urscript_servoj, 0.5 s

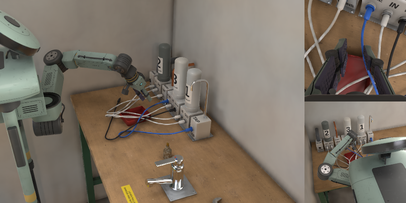R joints -80 107 70 123 -88 -81 -70, 705 116 99, 50 12 -86, 35 -93 7, 30. Torso joints 581. Base. Camera 194 -1270 949, 31 80 -51, 93 -36 1
servoj([-1.3878, 1.8711, 1.2296, 2.1449, -1.5396, -1.4199, -1.2201])
rq_move(191)
set_torso([0.581])
set_base([0.000, 0.000, 0.0000])

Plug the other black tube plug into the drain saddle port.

servoj([-1.5812, 1.8632, 1.1987, 2.1595, -1.6172, -1.5010, -1.3340])
